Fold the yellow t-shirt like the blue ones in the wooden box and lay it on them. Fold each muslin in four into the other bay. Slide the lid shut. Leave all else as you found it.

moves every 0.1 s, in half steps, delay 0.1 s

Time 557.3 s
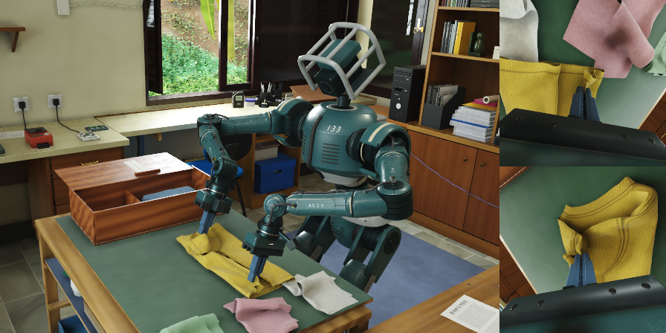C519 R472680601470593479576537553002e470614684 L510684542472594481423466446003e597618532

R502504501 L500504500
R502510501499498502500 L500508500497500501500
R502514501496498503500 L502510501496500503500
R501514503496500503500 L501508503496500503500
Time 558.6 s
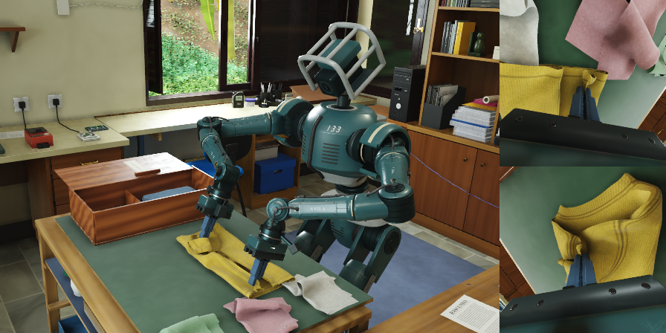C519 R473684602467591476575540553011e470617685 L511687542469593478424462446011e598620532

hold
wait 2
R502492501 L504492502
R504482504500500500505 L507484504500500500505
R508468506503498499500 L510470507501500498500
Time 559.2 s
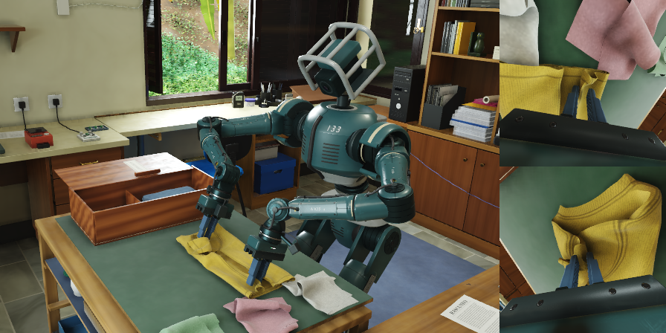C519 R473683602467591476575541553016e470616685 L511686543469593478424462447017e599619532

R512462506504498496507 L512460508502498496506
R512460504506496492500 L512456508502494496500
R510462503507494490500 L512462508504492496500
R505470498506490492500 L511470510504492496500
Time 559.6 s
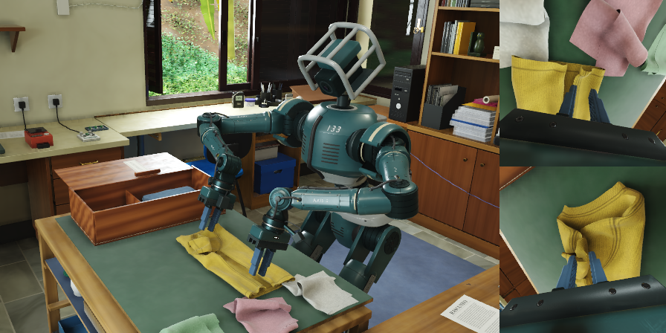C519 R475676603470593478575537555024e470613686 L514679544471593478425464445024e600617532

R504476496505488494503 L511478510504490496503
R504480493505488494500 L511480510506488496500
R505480491505486494500 L509482509507486499500e500488500
R505482489507484495500 L509484509509484500500e503488499
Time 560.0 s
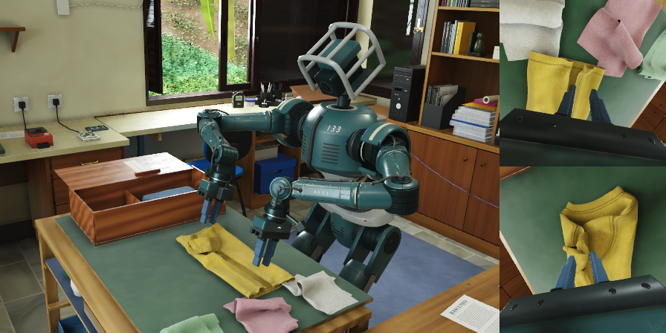C519 R476670602478596481571529564027e470609685 L516673546476595481429469437027e600614531

R506484488507484495500 L508486511509482500500
R505486487507482495500 L508488511509480500500
R504484484506478496503 L508486511510478503503
R505488482507476499500 L508488511511478505500
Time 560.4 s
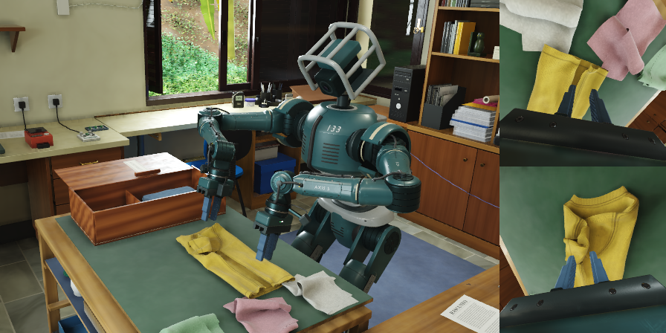C519 R477667600484597483564524573027e470608682 L518670548478596483437473427027e600613531

R505490480507476499500 L506492510511476505500
R505490478507474499500e508490475 L505494512512474508500
R501490476507472499500e510488471 L504492513511472510500
R500492473506470501500 L504492511511470510500
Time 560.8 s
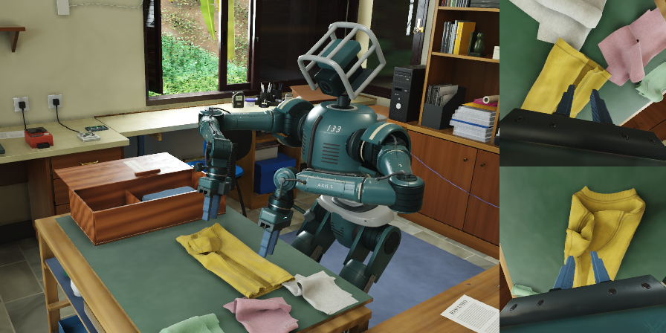C519 R478664595489598486547518586030e472606676 L519668551476596487456477413030e603613531

R501496471504468500500 L504496511512470513500
R499496470504470502500 L502498510510470512500
R498498472504472502500 L502498510508472511500
R498498477502476501500 L501498507506478510500
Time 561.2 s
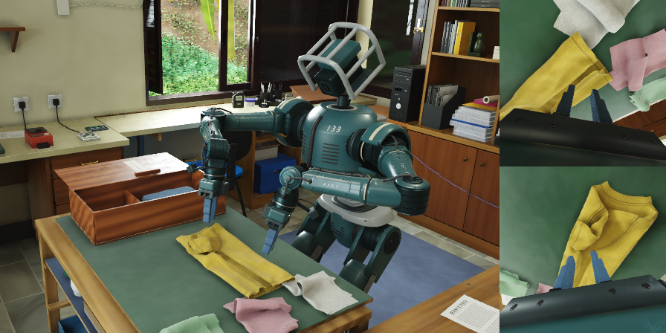C519 R478663590491599487529515595030e474606671 L520667553471595488475481405030e606614531

R499500484502484501500 L500500504504486509500
R498498490501492503500 L501500503503492504500
hold
hold
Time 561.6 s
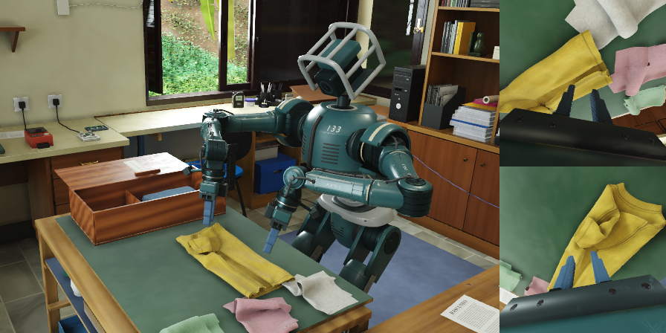C519 R478663586492599488516514598030e476606667 L520667554467594488489484402030e607615531

hold
R499500497500494500500 L499500502501494503500
R501500494501486498500 L499500506504488506500
R503502490503478499500 L502500510508480511500
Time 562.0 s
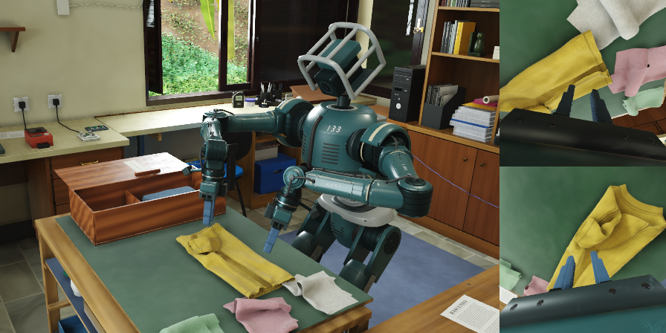C519 R478663585493599487513514598030e476606667 L520667555466593488492484402030e607615531

R503502486504472502503 L502500510509474513503e513502500
R507502481504468502500 L501500512508472515500e512498499
R509502478504466502500 L500502513508470515500e509508500
R512502477504466502500 L498500513507470517500e506514501
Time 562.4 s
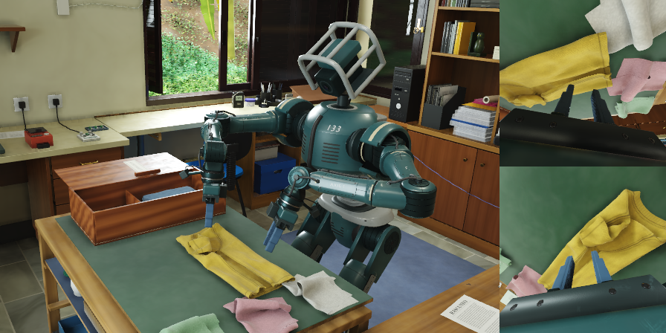C519 R479663581495599489488511599033e478607663 L520667558459590486515491402033e610616531

R513502475503468504500 L499500511505472516500e504508500
R516504472503472504500 L499502511504476515500
R517504471503474504503 L496500512502478514500
R520504470501476503500 L496500512501478512500
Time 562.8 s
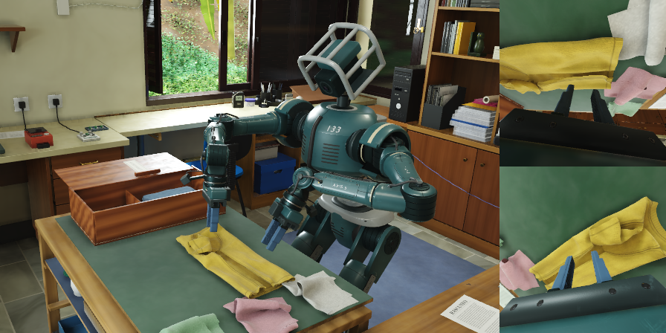C519 R482664576496599490469509595033e481608658 L520667560452586481532497405033e610618531

R521504468500478504500 L495500511499480511503
R521506468500480504500 L495500509500482509500
R523506467500482504500 L495500509498484508500
R526506466498486504500e526500471 L495500509497486505500
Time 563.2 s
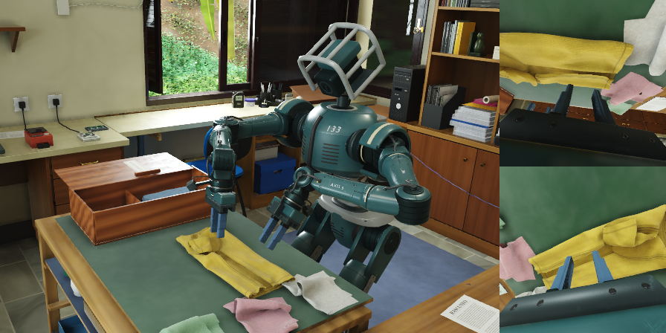C519 R487665568495599489452507588036e488609649 L519667562449581472547500412036e607621531

R527506464498488504500e529498474 L494502508497488505500
R531508462497488505500e532502467 L492504507497490505500
R536510460496490504503e533502470 L492508507498490504500
R539512462496492504500e533508470 L493510505499492502500
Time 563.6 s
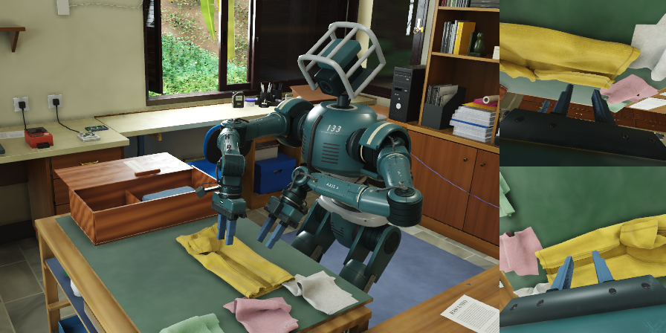C519 R494667560493599487444507583036e495609643 L517667564449579467555500416036e602622532

R536512464497494505500e536510473 L494510504499494502500
R531508471497496505500e531504478 L492506503
R522506480496498503500 L495506502500498500500
R510502489 L497502501
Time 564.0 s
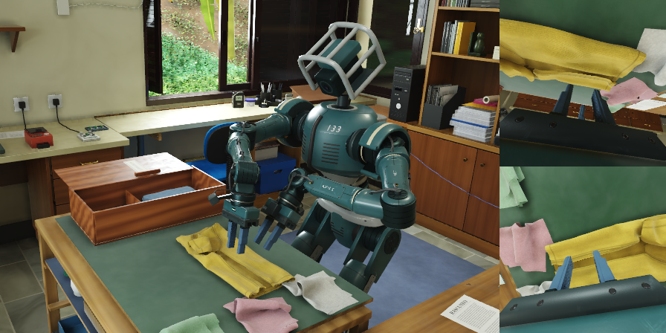C519 R500669554491598485441507581039e500610638 L516669564449579465557500418036e600624533

hold
hold
hold
B499504500
B499512499
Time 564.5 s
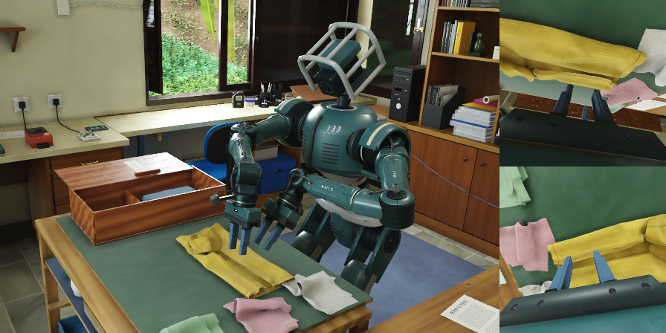C519 R501669554491598484442508581039e501611637 L516669564449579465557500418036e599624533

B500521499
B501527499
B501530499
B500530499
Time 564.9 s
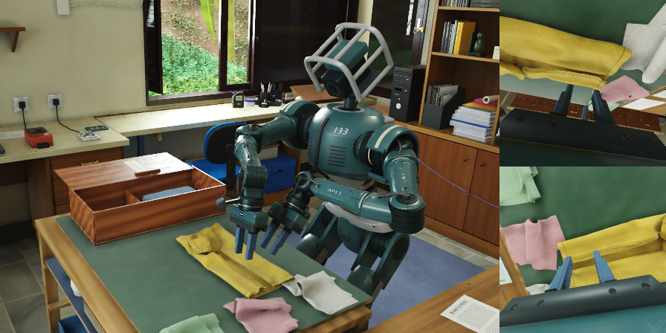C519 R506669546491598484442508581039e506611631 L521669557449579465557500418036e603624526

B500528499
B500524499
B500517499
B500509499
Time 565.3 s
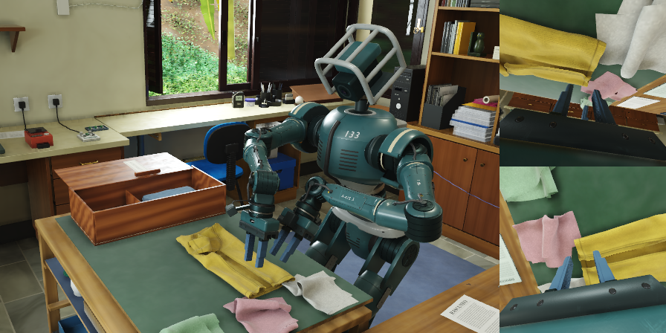C519 R513669536490598484442508581039e514611620 L528669547449579465557500418036e611624515

hold
hold
hold
hold
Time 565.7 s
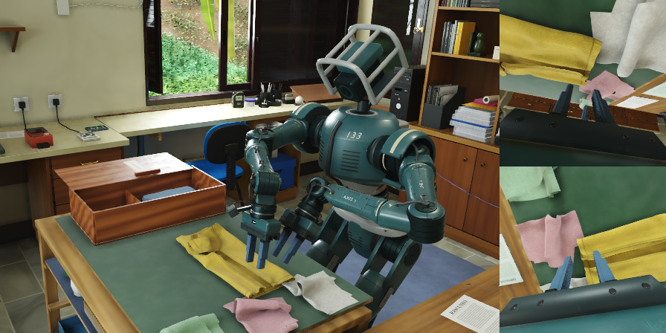C519 R513669536491598484442508581039e514611620 L528669547449579465557500418036e611624514

hold
R501508498502500501500 L499506497
R503518499501500503500 L498514495499500502500
R504528497502500505500 L497524492498498504500
R502536496502500505500 L497532492496498503500
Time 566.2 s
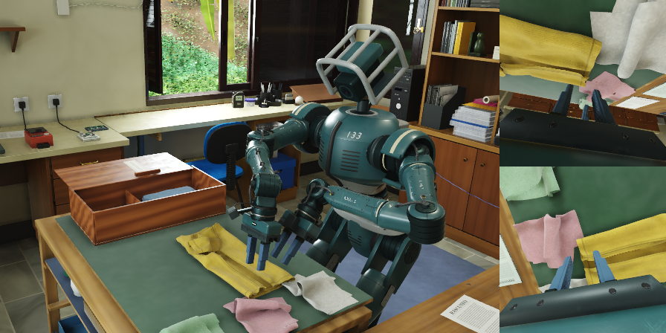C519 R513671536490598485442507581039e515612619 L528671546449578465557500418036e611625515

R504544497503500504500 L496538494
R503548499503500504500 L496542496499500502500
R501544498 L494542495
R501540498 L496540496
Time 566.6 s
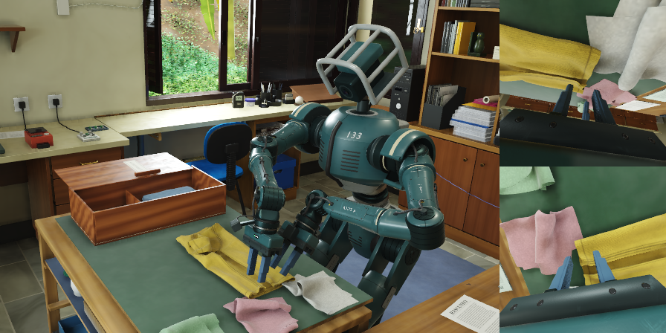C519 R514680536487598486442503581039e518616618 L527679545448577463558500418036e612629515

R500530500 L499532497
R500522500 L500522500
L500512500
R500504500
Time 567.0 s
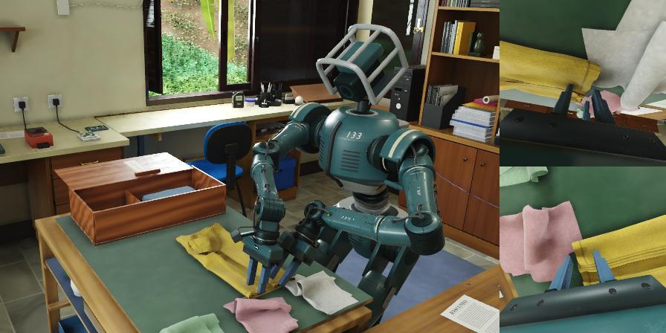C519 R514687535486598486442503581039e520621617 L526686544448577463558500418036e612633516

hold
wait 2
L498498499
hold
L497498501
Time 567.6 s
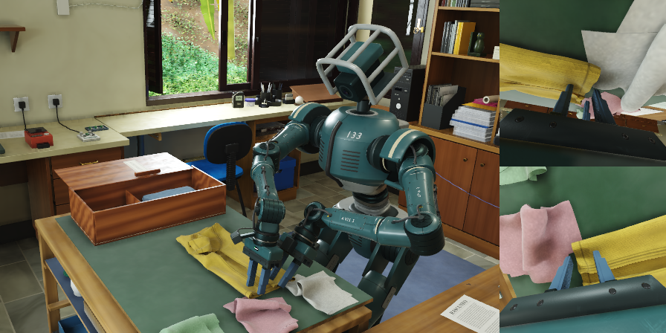C519 R514687535486598486442503581039e520621617 L526686544448577463558500418036e612632516

hold
hold
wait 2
R500502500 L500504500
R500504500 Le498496499
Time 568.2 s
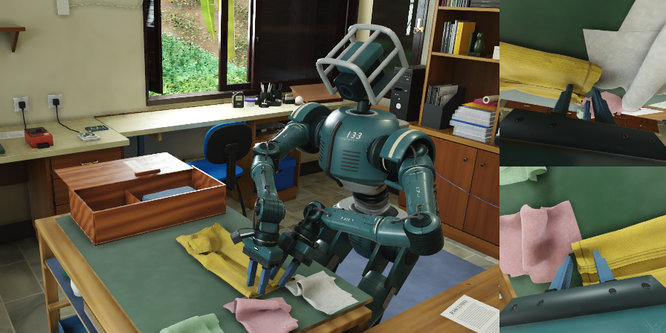C519 R514687535486598486442503581039e520621617 L526686544448577463558500418036e612632516

R500506500 L500506500
R500504500 L500504500
R500504500 L502506501
R500504500 L500506500
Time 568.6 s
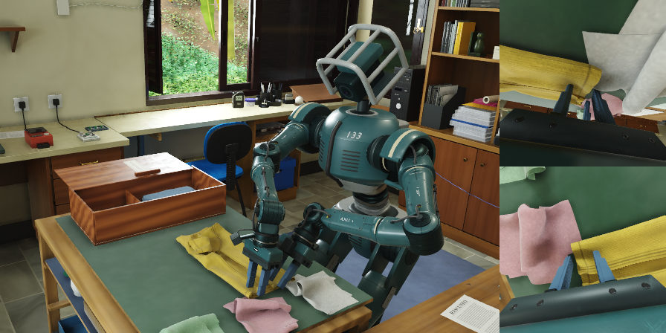C519 R514688535486598486442503581039e520621617 L526687544448577463558500418036e611632516

R500504500 L501506498
R500504500
R500500500 L500500500
hold
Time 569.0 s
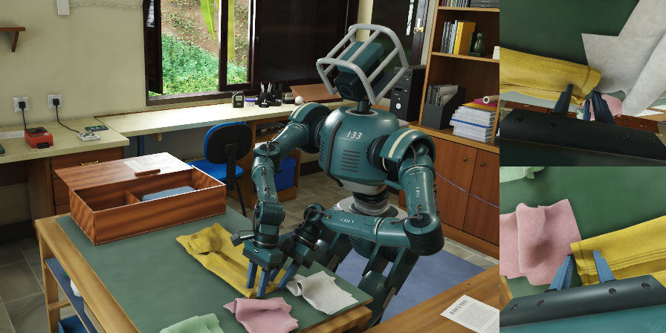C519 R514689536486598486442503581039e520622617 L526687544447577463557500418036e612633516

hold
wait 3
R500500500500500500492 L500500500500500500494
hold
hold
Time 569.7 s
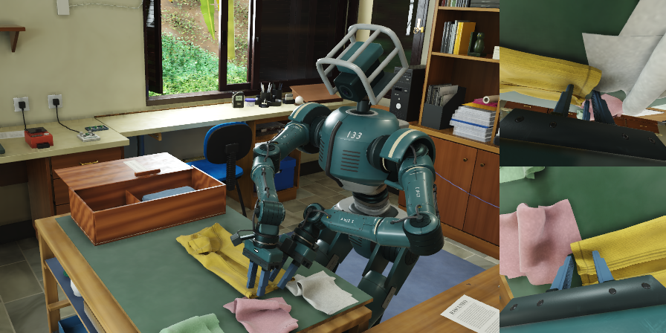C519 R514689536486598486442503581031e520621617 L526687544447577463557500418030e611633516

hold
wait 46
R500500500500500500490 L498502499500500500493
R500500500500500500490
R498502499500500500490
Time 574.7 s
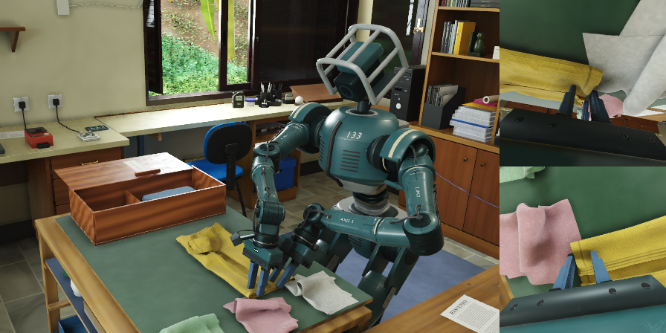C519 R514689536486598486442503581031e520621617 L526687544447577463557500418023e611633516

L501500498
hold
hold
hold
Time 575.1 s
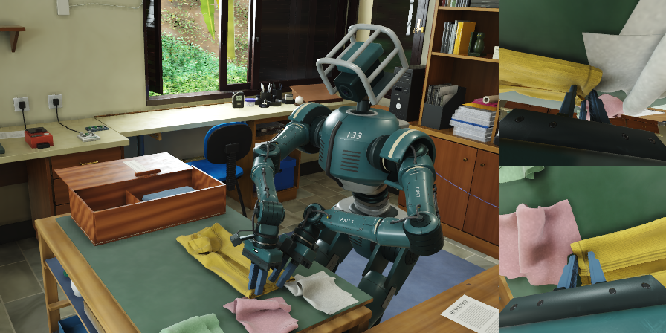C519 R514689535486598486442503581021e520622617 L526687544447577463558500418023e612633516

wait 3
R500500500500500500503
hold
hold
R500500500500500500497
hold
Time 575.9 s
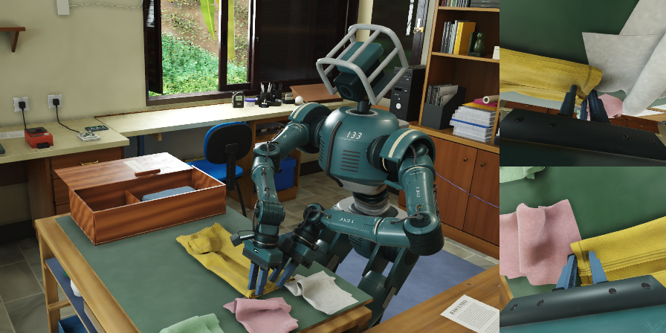C519 R514689535486598486442503581024e520622617 L526687544447577463558500418023e612632516

hold
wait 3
R500500500500500500503
hold
hold
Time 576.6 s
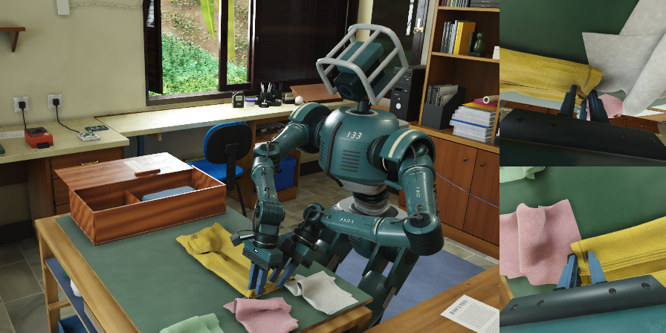C519 R514689535486598486442503581024e520621617 L526687544447577463558500418023e612632516

R500500500500500500497
hold
hold
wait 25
R500500500500500500493 L500502500500500500490
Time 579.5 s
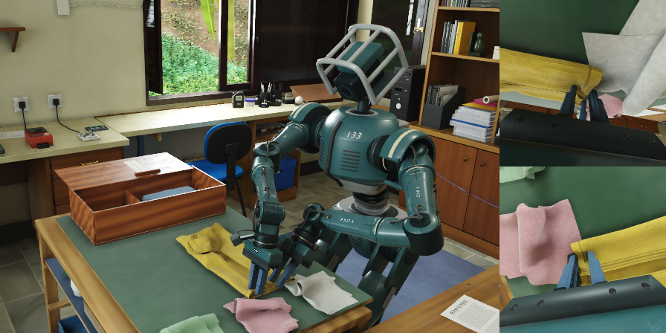C519 R514689535486598486442503581021e520621617 L526687544447577463558500418023e612632516

R500502500 L500502500500500500490
hold
hold
R500500500500500500494 L500500500498500499495
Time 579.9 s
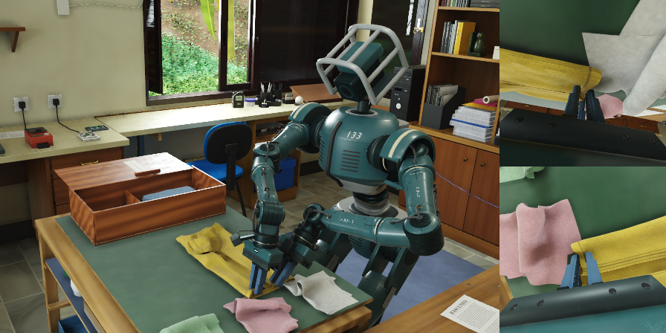C519 R514689535486598486442503581014e520622617 L526687544447577463558500418014e612633516

hold
L498500499500500500500
hold
hold
R500502500500500500495 L501500498500500500495
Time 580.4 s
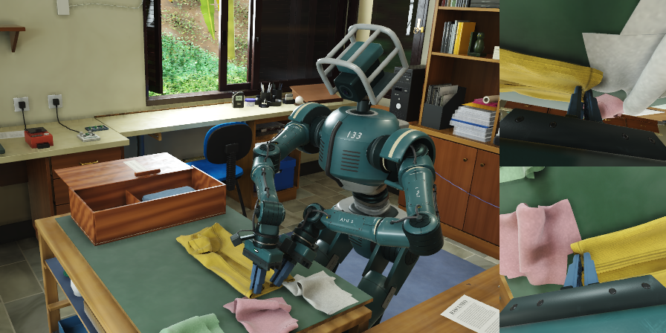C519 R514689536486598486442503581006e520622617 L526687544447577463557500418007e611633516

hold
L498502499
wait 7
R500498500 L500498500
R497494501 L499494502
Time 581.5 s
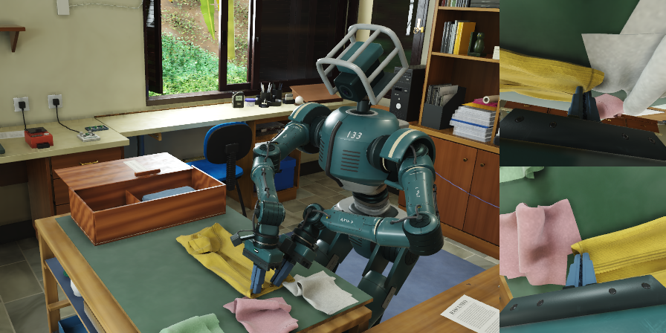C519 R514689536486598486442503581002e520622617 L526687544447577463558500418003e611633516

R496490503 L496492503
R498488504 L496490503
R498488504 L498490504
R498490504 L498490504
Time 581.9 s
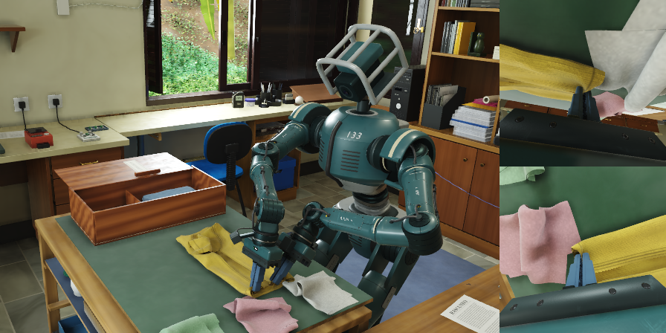C519 R513687536486598486442503581002e518620618 L525685545448577463558500418003e611632516

R496490503 L497490505
R496490503 L498490504
R498490504 L498490504
R498490504 L496490503
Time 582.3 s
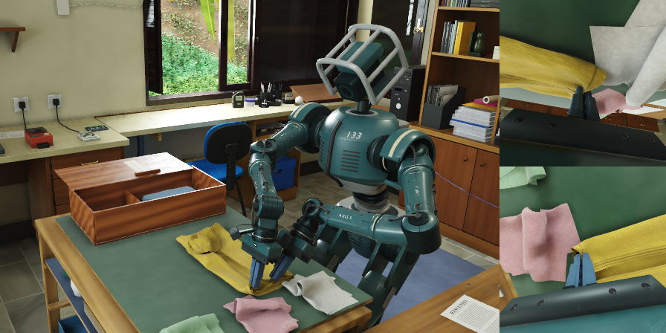C519 R513685537486598486442503581002e517619619 L525683545448577463558500418003e610631516

R498488504 L496490503
R498488504 L496490503
R498490504 L498490504
R496490503 L498492504
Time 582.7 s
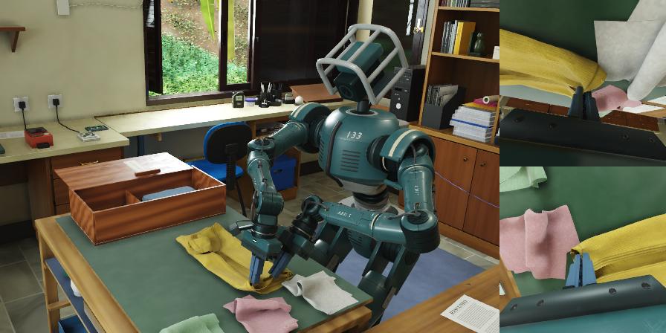C519 R512682537486598486442503581002e515618619 L524681546447577463557500418003e609631516

R498490504 L498492504
R499494502
L500498500
hold
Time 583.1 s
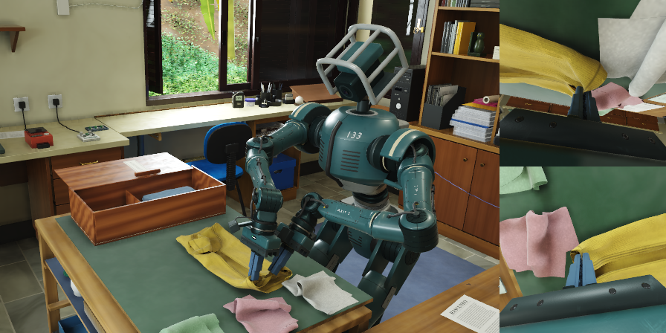C519 R512680538486598486442503581002e514617620 L524680547448577463557500418003e608630516

hold
hold
R498494504 L498494504
R497486505 L495486506
R491476509 L493476510
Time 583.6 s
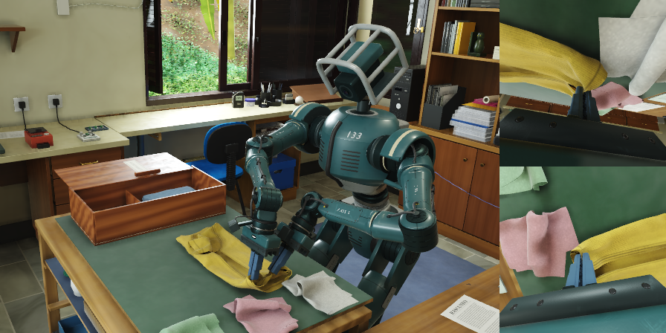C519 R512679539486598486442503581002e514616620 L523678547447577463557500418003e608630517

R488470514 L493470514
R487466518501500498500 L488466519
R486464520 L487464522e469480504
R485466521 L485464521
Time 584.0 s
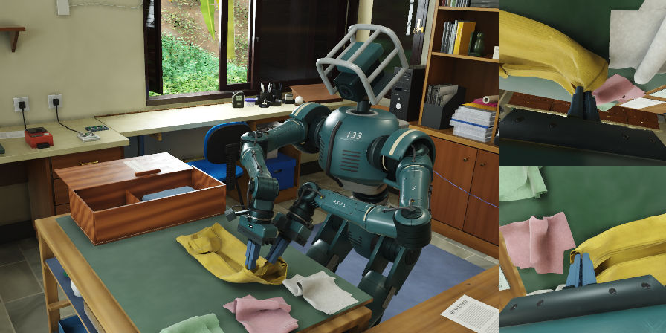C519 R509672542487598486442504581002e509612624 L521671551447577463557500418003e603627517

R484468523 L484466523
R483468525 L483468525
R482470527e474476529 L482470527
R482472527 L482470527
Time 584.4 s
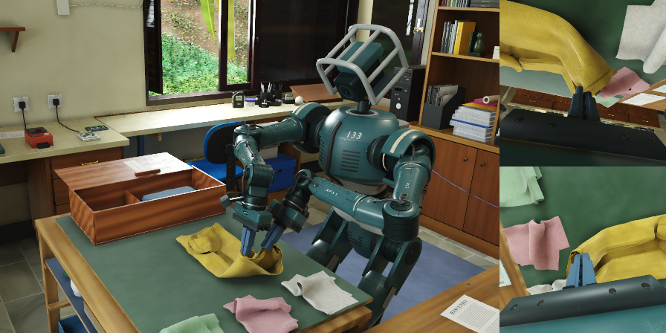C519 R506666547487598486442503581002e504610628 L518665555448577463557500418003e597625519

R479472528 L481472529
R479476528 L479476528
R483480525 L480480526
R487486521 L486484520
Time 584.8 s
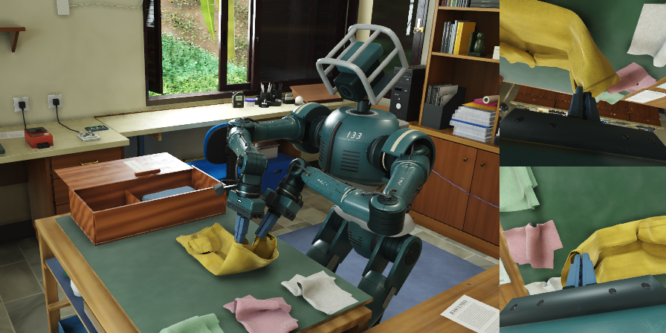C519 R501660553487598486442504581002e499606634 L514659562448577463557500418003e589623522

R490490515 L491490513
R494494508 L495494509
L498498504
hold
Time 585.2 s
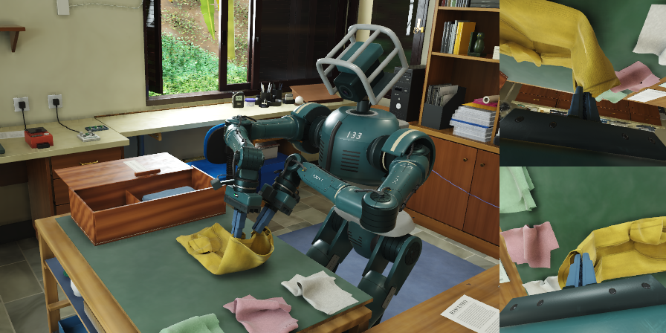C519 R500658555487598486442503581002e497605637 L512657564448577463557500418003e585622524

hold
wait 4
B500497500
B500491500
B500485500
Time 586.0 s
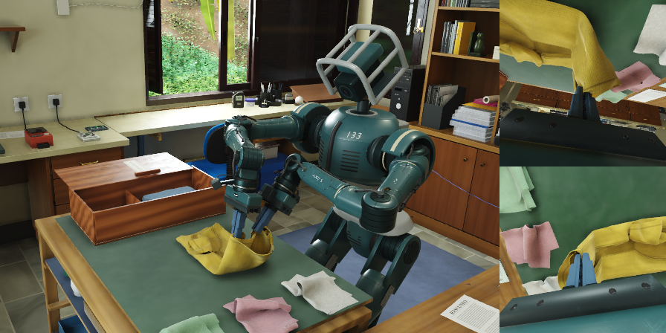C519 R499658556487598487442503581002e496604638 L512657565447577463557500418003e585622525

B500479500
B500474500
B500470500
B500467500
